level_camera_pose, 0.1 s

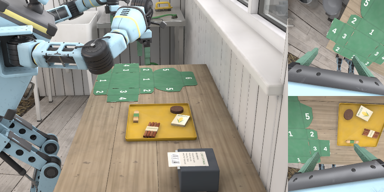R -15 444 1441, 0 100 0, 25 0 -97, 110. L -175 427 1966, 0 100 0, 25 0 -97, 110. Base. Camera 669, -1 40 92, 100 3 0
R496611610500600500525500403110 L456607741500600500525500403110 B500500500

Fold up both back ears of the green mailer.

R496611611500600500524500403070 L457608741500600500525500403070
